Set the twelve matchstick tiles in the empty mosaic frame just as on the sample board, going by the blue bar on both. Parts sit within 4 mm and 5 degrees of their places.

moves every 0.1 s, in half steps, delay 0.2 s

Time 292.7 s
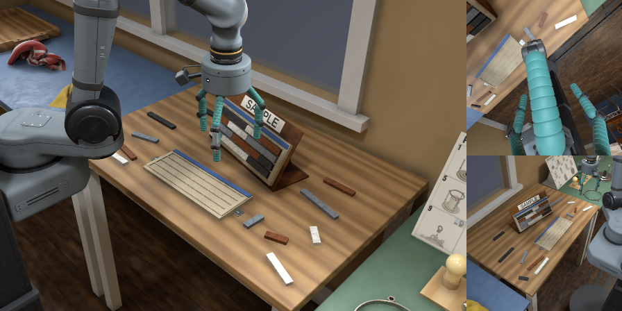C534 R497644479500600501571501430128e444548465

hold
B500495500
B500482500
B500469500
B500464500
B500470500
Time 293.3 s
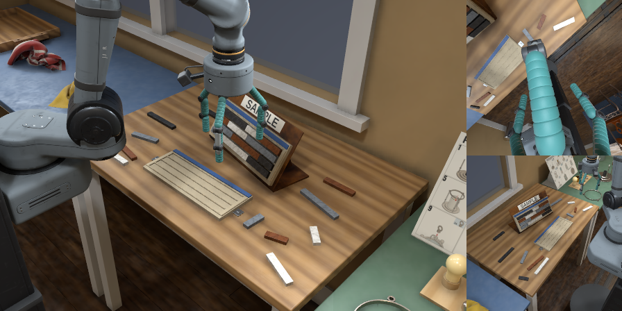C534 R500644476501600501571500430128e446548463

B500485500
hold
hold
hold
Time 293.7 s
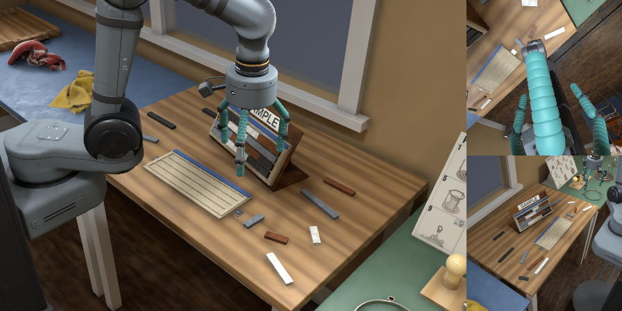C534 R508644468500600501571501429128e455549454

hold
hold
hold
hold
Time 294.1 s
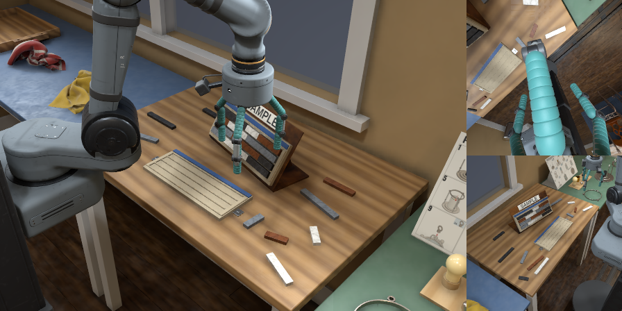C534 R508644468500600501571501430128e454548455

R501506506500494500460
R504516511500488500460
R505524517500480500460
R506530523500474500460
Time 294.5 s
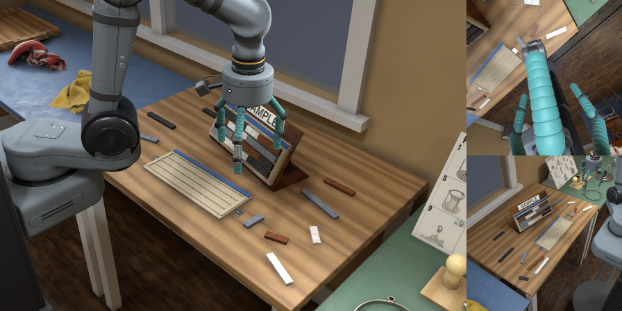C534 R508646469500600501574501433122e455549455

R507534529500470500460
R508538531500466500460
R508544531500466500460
R508548531500466500467
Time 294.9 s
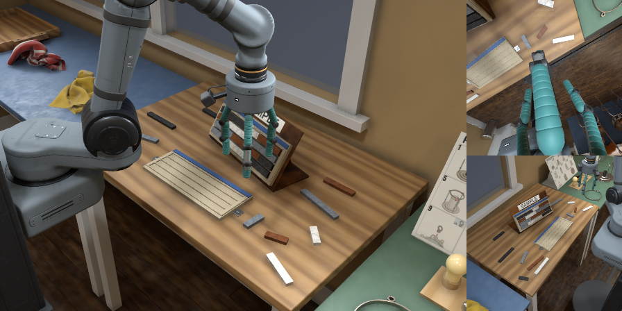C534 R510653475499600500587501451087e461550459

R508550533502466498500
R508548533502466498500
R508544531500466500500
R508540531500466500500
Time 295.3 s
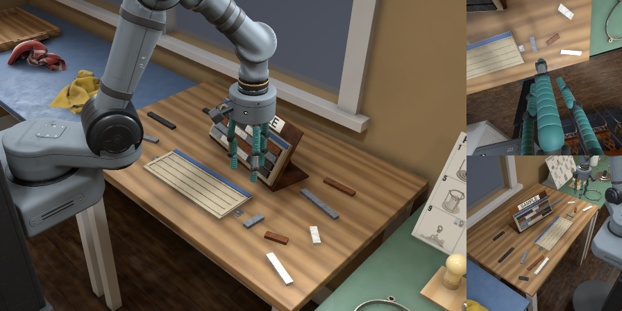C534 R511663482500600500596500473055e467553463

R510534531502466500500
R508530531502466498500
R507524527500470498500
R506520523500476500500
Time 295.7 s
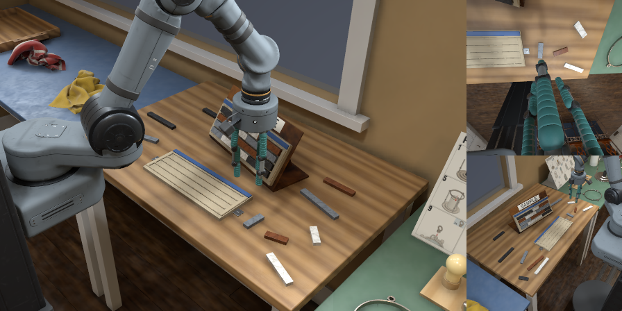C534 R513672489499600500600501499054e474557469

R505516517500482500500
R504510511502488500500
R501504506502494500500
hold
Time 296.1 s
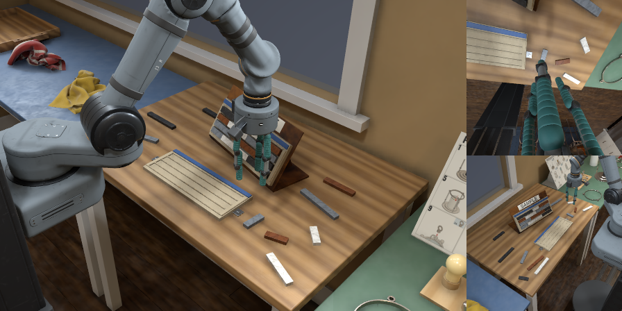C534 R514676493500600500599500516054e478560474

hold
hold
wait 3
R500504500
R500514500e500514500
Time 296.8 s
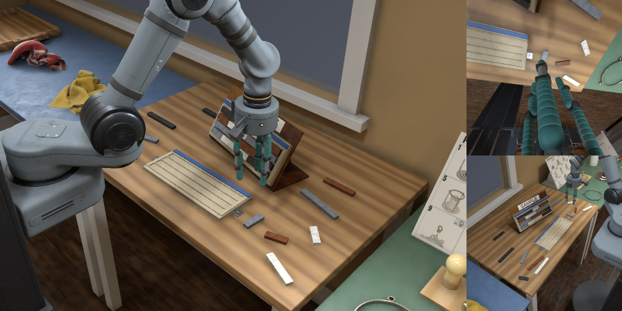C534 R514677494500600500598500518054e478560474

R500530500e498530498
R500542500e500542500
R500552500e505546503
R500550500e504546501
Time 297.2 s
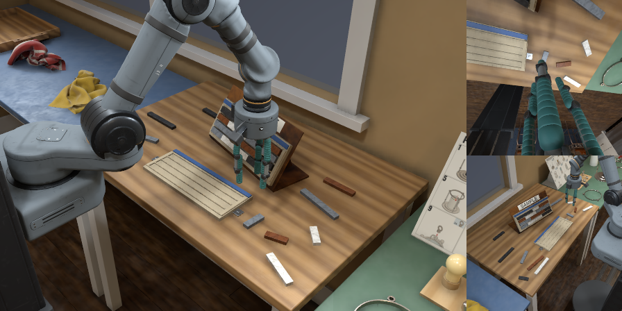C534 R514682494500600500598500518054e479566474

R500544500e500542500
R500542500e500542500
R500540500e500542500
R502538500e498540498
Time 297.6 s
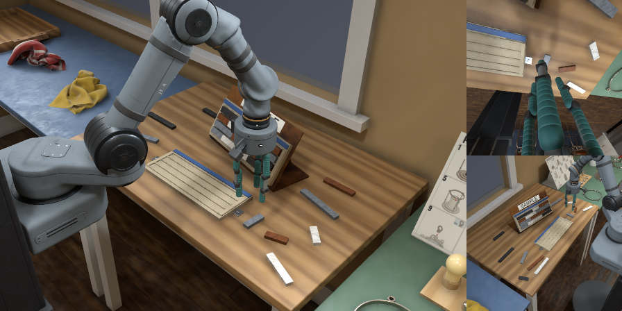C534 R514692494500600500598500518054e479576474

R500540500e498542500
R500538500e496540499
R500526500e493532495
Re495516497
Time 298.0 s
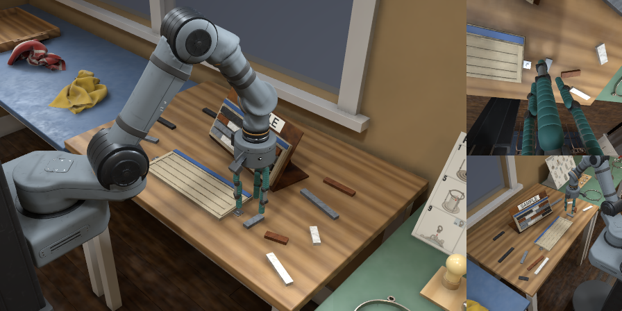C534 R514702494500600500598500518054e479585474

hold
hold
hold
hold
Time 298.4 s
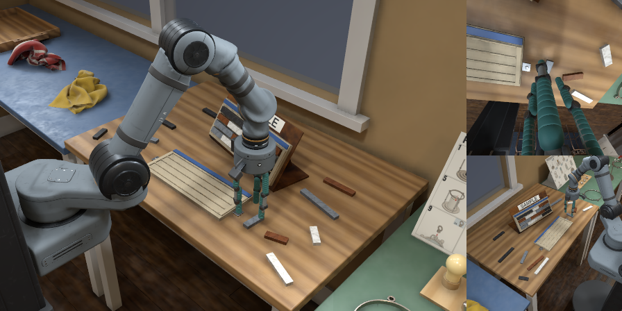C534 R514703493500600500598500518054e478587474

R500516498
R501532496500500498500
R501532496
R500524500
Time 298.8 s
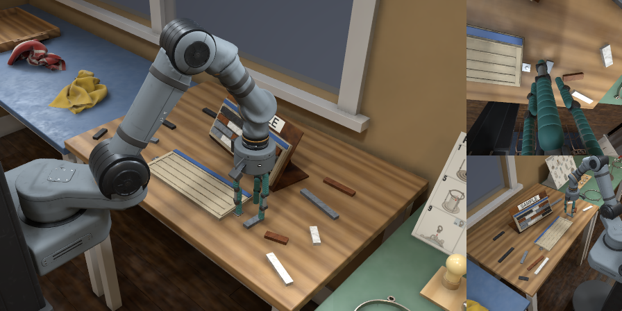C534 R514706493500600500598500518054e480589475

R500516500
R500510500
hold
hold
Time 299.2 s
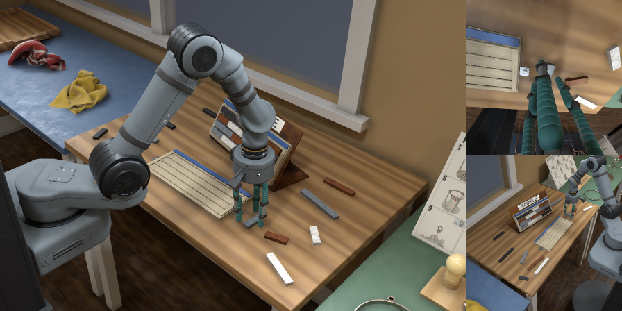C534 R514711493501600500598500518054e482590476

R500500500
R500500500500498500465
hold
hold
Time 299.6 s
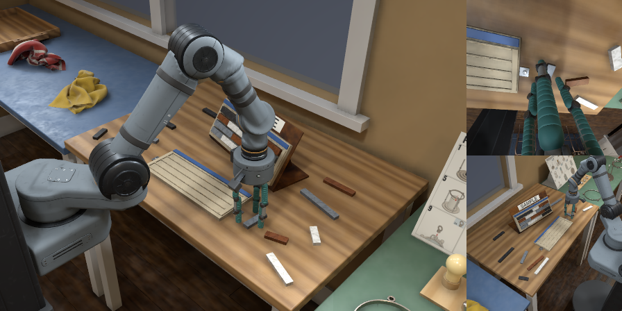C534 R514711493500600500598500518053e482590476

hold
hold
hold
hold
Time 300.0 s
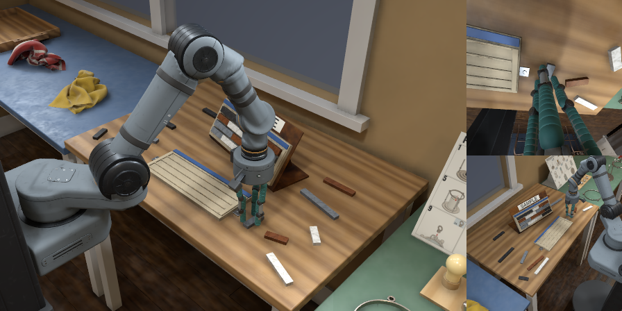C534 R514711493501600500598500519030e482590476

hold
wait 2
R500486500
R498470502500502500500
R489458508498508500500
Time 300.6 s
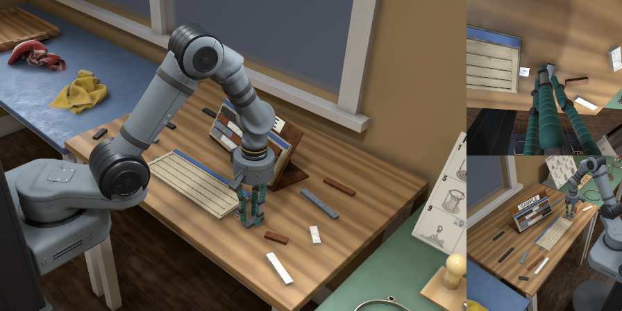C534 R514711493500600500598500519029e481590475

R479456516498514500500
R467468528500520500500
R456486536500526500500
R449496542500532502500
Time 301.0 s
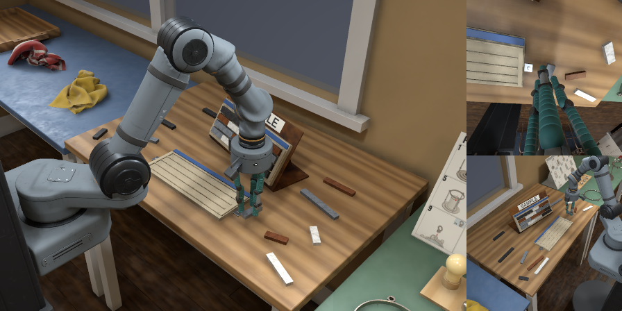C534 R511702496501600500599499511029e474585475

R443498547500536502500
R442500549500538500500
R442500549500538500500
R440500548500536502500
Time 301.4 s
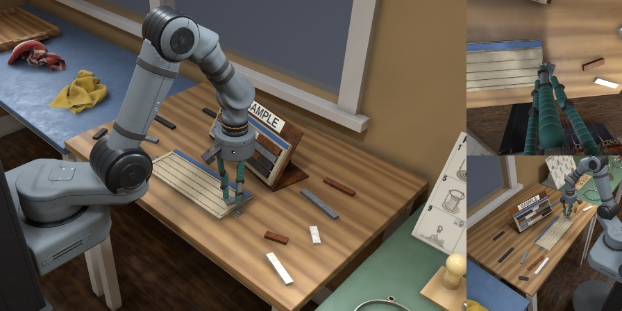C534 R501701504500600500599500489029e469583480

R441500547500536502500
R442500549500538500500
R442500549502538500500
R442500549502536500500
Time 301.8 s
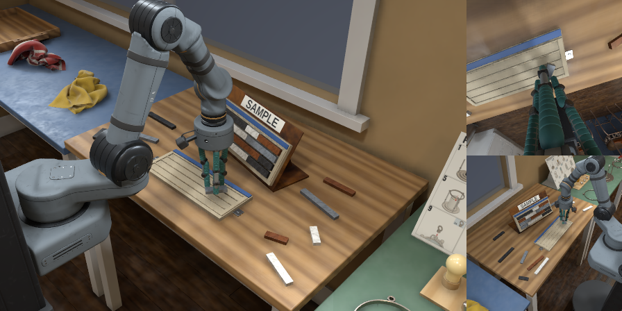C534 R486701516500600499591499458029e460581490

R441500547500536502500
R441500547500538502500
R442500549500538500500
R442500549502536500500
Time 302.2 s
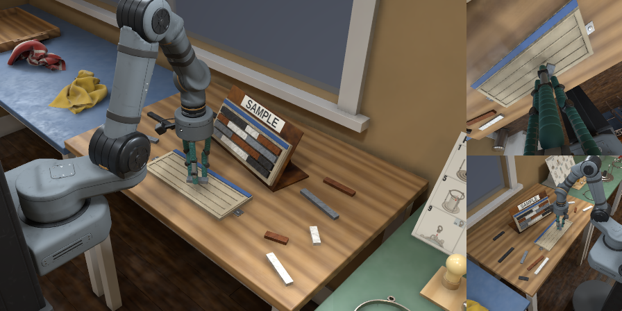C534 R474701525500600499577499437029e454580496

R441500547502538502500
R441502547500538502500
R443504547500536500500
R447510544500532500500
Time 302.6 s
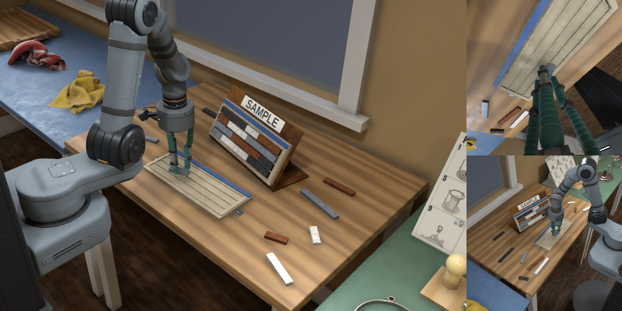C534 R461701536500600500556500417029e447580504

R454516539502528500500
R469516528502522500500
R479510516502514502500
R489504508
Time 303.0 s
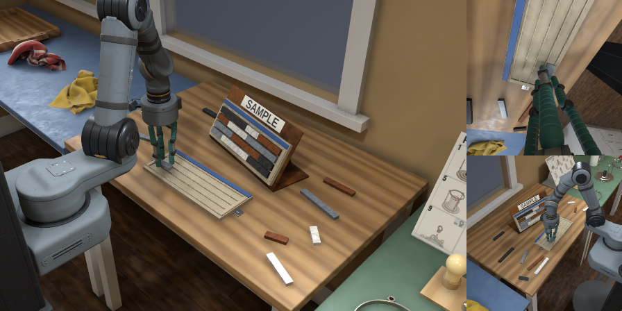C534 R449703546500600499533499406029e440581513

hold
R500500500500500500500
hold
hold
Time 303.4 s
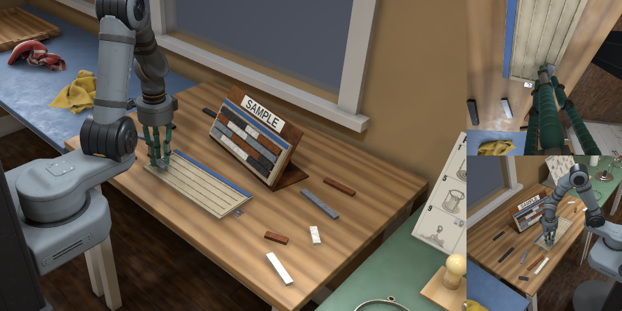C534 R447705548500600500527500404029e439582516

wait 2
R498500500
R494502501500502498500
R496506501
R498508500
R500510500
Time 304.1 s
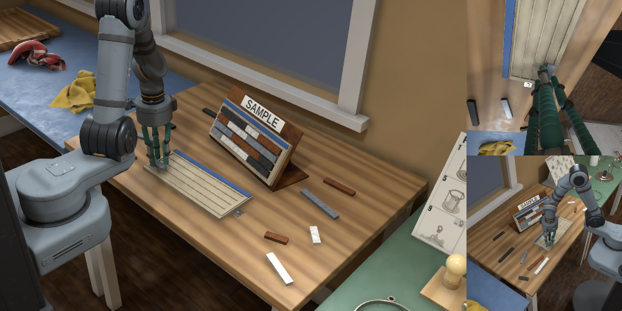C534 R446705548500600500526500404029e438582516

R500510500
R500508500
R500508500
hold
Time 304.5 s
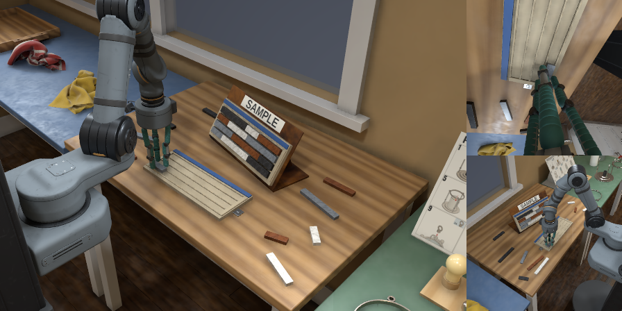C534 R446707548500600500526499404029e438583518

hold
R500500500
hold
R500500500500500500511
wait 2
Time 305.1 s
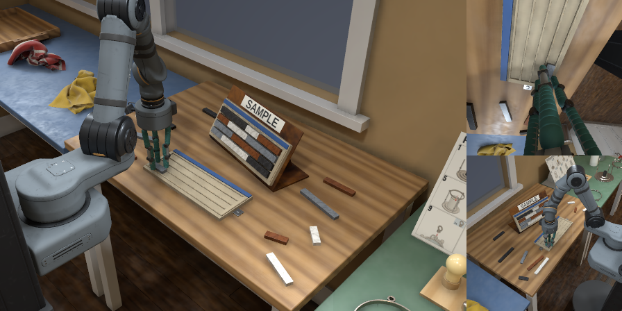C534 R446708548500600500526500404029e438583519

hold
hold
hold
hold
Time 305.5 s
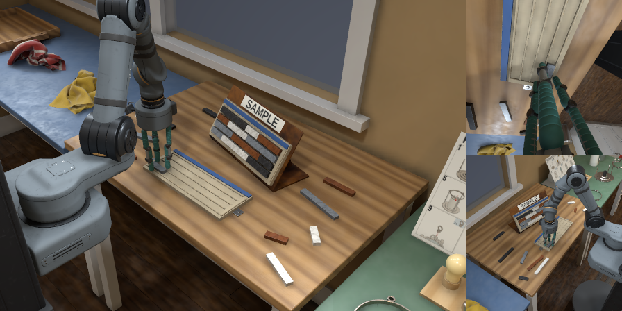C534 R446708548500600500526500404040e438583519

hold
R500486500500500500505
R496470501500500500514
R485466509
R471472519e484492489
R451486531
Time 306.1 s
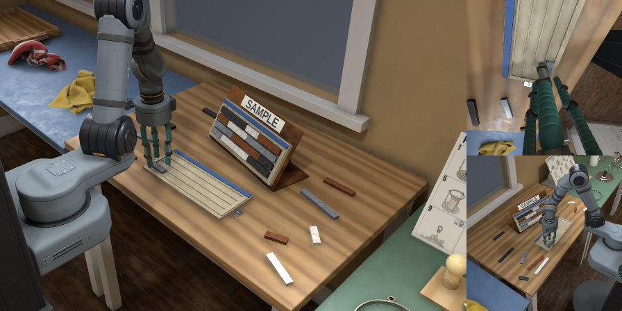C534 R445704548500600500526500403049e437582516

R438496538500498500500
R425500544
R416502550
R414502552500500502500
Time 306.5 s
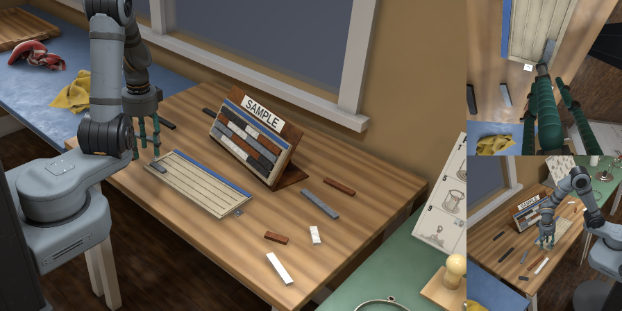C534 R431701557501600500527500404054e429581519

R418504551
R425512544
R434516538
R452514529500498502500
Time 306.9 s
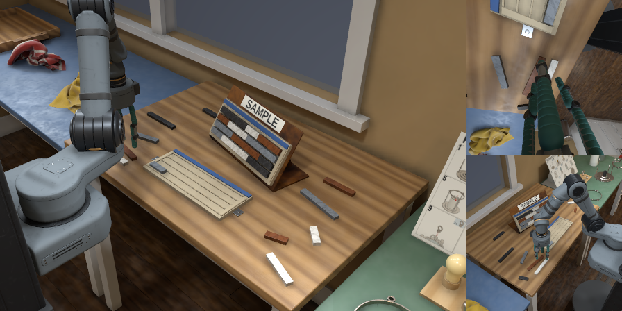C534 R413702568500600499527499404054e417585529

R471510519
R488506510
hold
hold
